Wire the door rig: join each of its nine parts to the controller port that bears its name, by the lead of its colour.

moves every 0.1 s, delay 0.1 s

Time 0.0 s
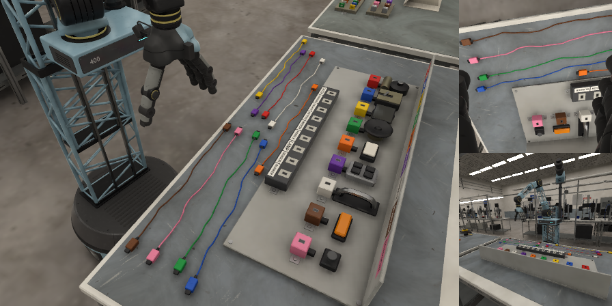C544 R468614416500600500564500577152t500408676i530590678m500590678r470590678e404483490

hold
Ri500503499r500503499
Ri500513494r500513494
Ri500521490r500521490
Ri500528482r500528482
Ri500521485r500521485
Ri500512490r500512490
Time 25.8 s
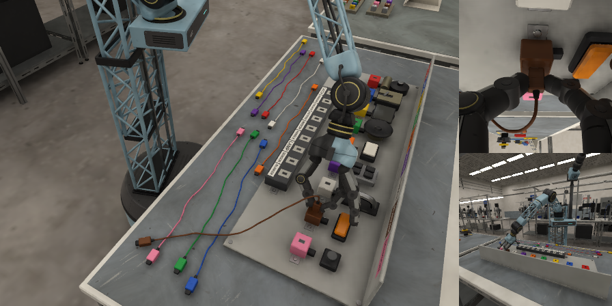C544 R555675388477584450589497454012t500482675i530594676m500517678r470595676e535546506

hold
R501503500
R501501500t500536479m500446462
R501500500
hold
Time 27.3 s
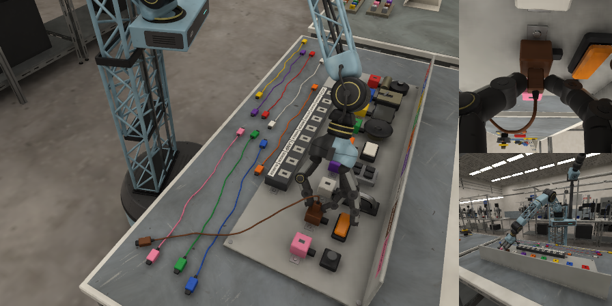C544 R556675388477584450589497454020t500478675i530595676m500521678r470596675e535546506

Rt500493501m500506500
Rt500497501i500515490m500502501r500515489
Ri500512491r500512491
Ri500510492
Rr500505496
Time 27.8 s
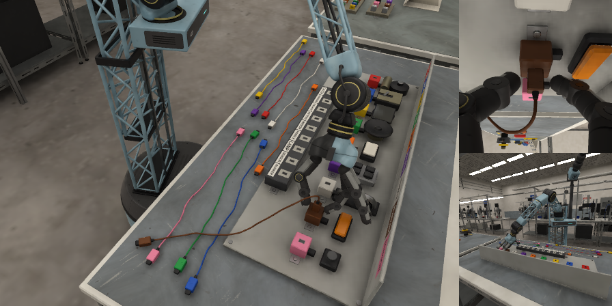C544 R556675388477584450589497454035t500470676i530620661m500528678r470621660e535546506

Ri500503497r500502498
hold
Ri500501499r500503497
hold
hold
hold
R499500500
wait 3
R502490503t500501500m500498500r500503498
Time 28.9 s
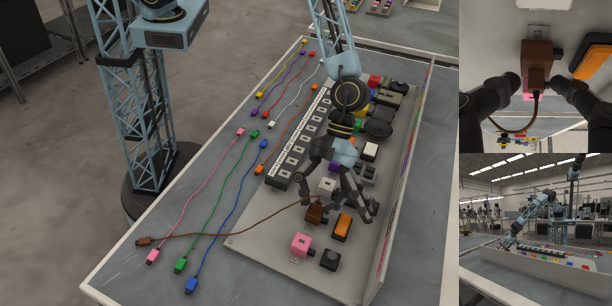C544 R555675388477584450589497454035t500470676i530625657m500528678r470622659e535546506

R504478507t500505499i500498502m500492498r500501499
R507460513t500501500i500501500m500498500r500502498
R509448518501498501500t500501500
R509441521504494505500
R504443522507489508500m500502500
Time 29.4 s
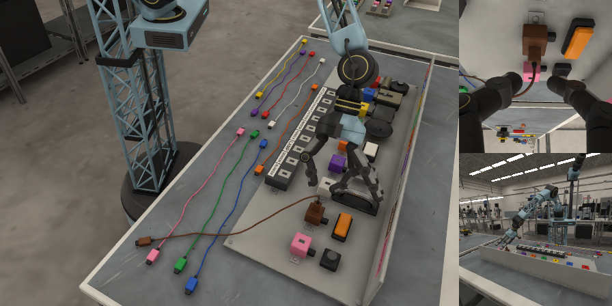C544 R558661392478584450589497455029t500472676i530625657m500524678r470624658e532536512

R486455514509483512500
R466470504511478514500
R452487495514476515500i500499501
R449498489514475515500
R449505486514475515500
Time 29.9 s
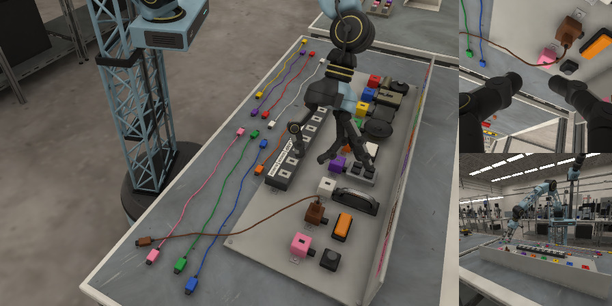C544 R545641397475587458597524491031t500472676i530625657m500526678r470625657e517518512

R450507486514474514500
R450507486515474513500
R449507486515474512500
R450508486515475511500
R451508486515474511500
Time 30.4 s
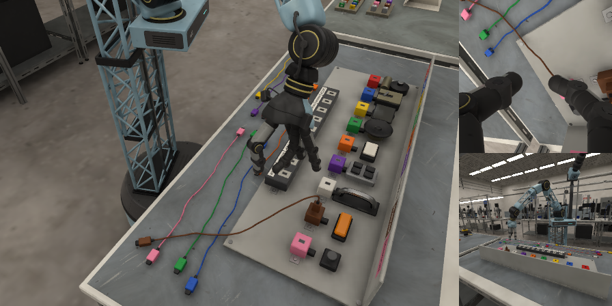C544 R520645390471590468581541543031t500472676i530625657m500526678r470625657e500514498

R451507485515474511500
R450507485515474510500
R449508486515474509500
R450509486515473508500
R452511486516473508500
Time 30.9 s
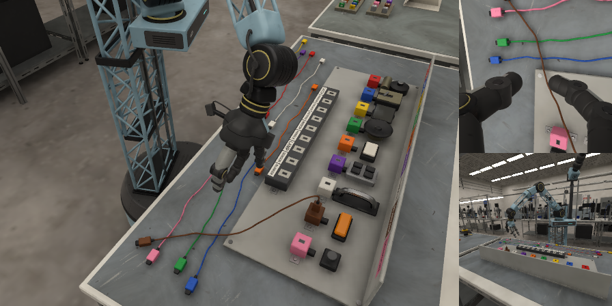C544 R494649383468592478543535583031t500472676i530625657m500526678r470625657e482515485

R453514486516473508500
R453518486516473507500
R453523487516473506500
R452529487514476505500
R453535487512480504500
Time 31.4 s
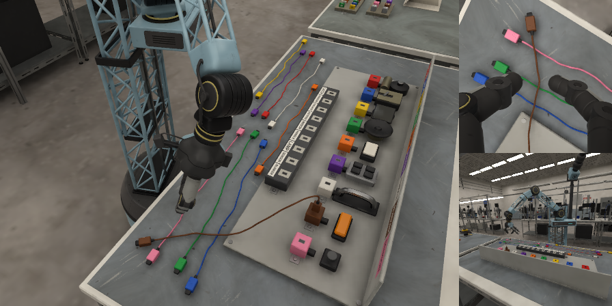C544 R470658376465593488494511599031t500472676i530625657m500526678r470625657e466521472

R458538488508487502500
R466536490504493501500
R476529494501497500500
R485519496
R493508498
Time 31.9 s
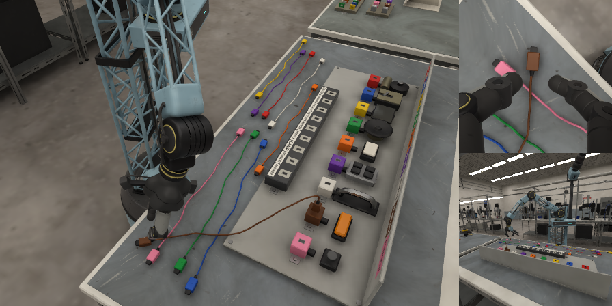C544 R452675371464593492477500597031t500472676i530625657m500526678r470625657e455533461

hold
hold
R500500501
hold
R499502499500502500500
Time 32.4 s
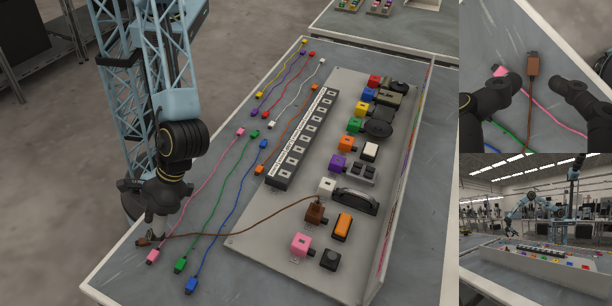C544 R451677371464593491477500597031t500472676i530625657m500526678r470625657e454534460

R497504498500505500500
R496507498499509500500
R496508498499511500500
R497508499499511500500
R497507499500510501500
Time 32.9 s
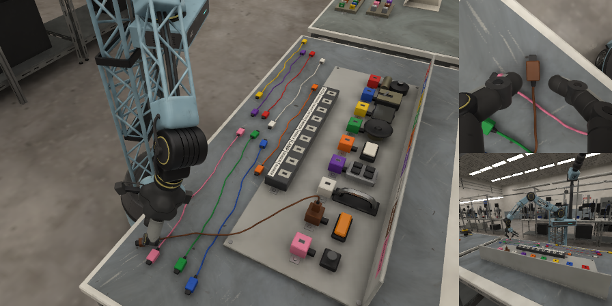C544 R449680370463593495490501599031t500472676i530625657m500526678r470625657e455538458

R497509499500508501500
R499512499499506500500
R499513499
R500511499
R500509500
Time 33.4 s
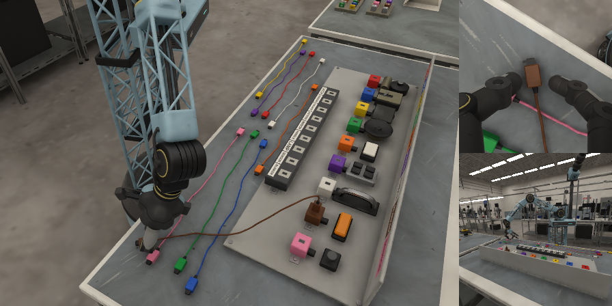C544 R448685370462593499501502600031t500472676i530625657m500526678r470625657e456543455

R500506500
R500503500
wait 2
Rt500501500m500499500
R500500501t500505500m500496500
hold
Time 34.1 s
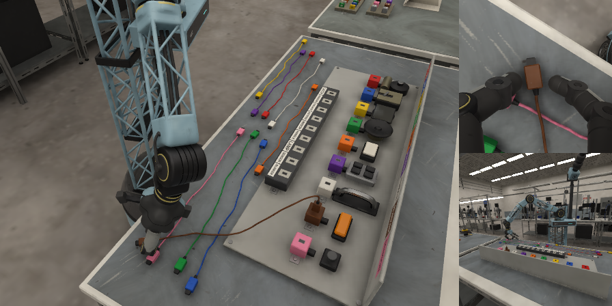C544 R448687369462593499501502600031t500472676i530625657m500526678r470625657e456545454

Rm500496500
Rt500505500m500496500
Rm500496500
Rt500505500m500496500
Rt500505500m500496500
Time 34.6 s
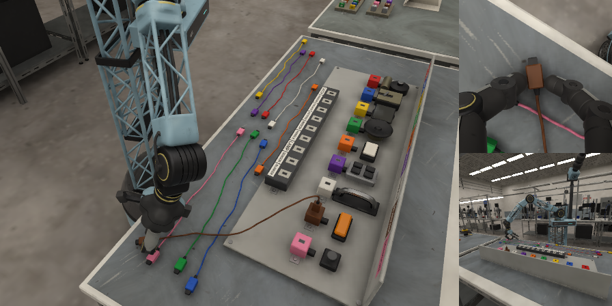C544 R448687370462593498501502600019t500478676i530625657m500520678r470625657e456545454

Rt500502499m500497499
Rt500506497i500497502m500490496r500495504
Rt500510496i500493506m500483493r500493506
Ri500493506m500485494r500493506
R500500500t500505498i500492506m500492497r500492506
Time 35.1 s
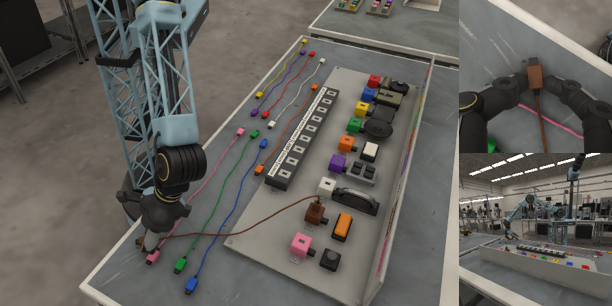C544 R448687370462593498501502600015t500480675i530620661m500518677r470620661e456545454

Rt500504498i500492506m500494498r500492506
Ri500492506r500492506
Rt500504499i500492505r500492505
Ri500492505r500492505
Rt500506498i500493504m500491497r500492505
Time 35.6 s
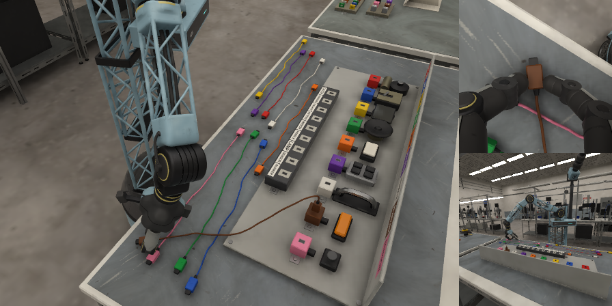C544 R448687370462593498501502600016t500479675i530609669m500519677r470610668e456545454

Rt500507498i500492504m500490497r500492505
R500499500t500509497i500493504m500487495r500492505
R500490500t500510496i500494503m500485494
R503479502t500511496i500495502m500483494
R511464507500502500500t500509497m500486495r500496502
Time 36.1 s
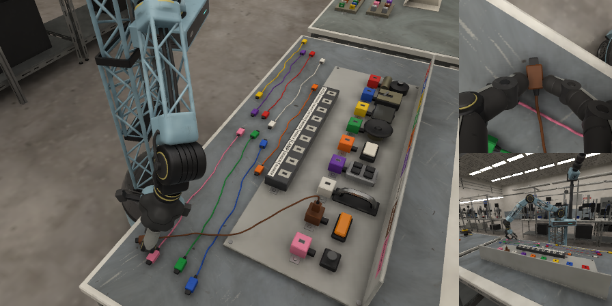C544 R448685369462593499501501600015t500480675i530599675m500518677r470602673e456544455

R520455513501505500500t500505498i500496501m500492497r500497501
R526460517502515500500m500493498
R528472518503525500500t500506498m500491497r500498501
R526484515504531500500t500507497m500489496r500497501
R523489512504532499500t500509497i500501500m500487495
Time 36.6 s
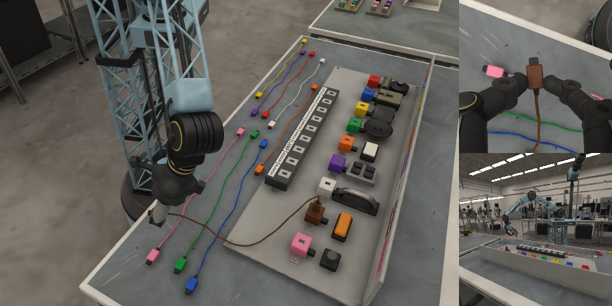C544 R459667377464593510525499597016t500480675i530594676m500519677r470598675e460535461

R520493513503533499500t500510496m500485494
R519495513503533499500t500511496m500483493r500498501
R520497513502533498500
R519497513502533498500
R518496514502533498500t500511496
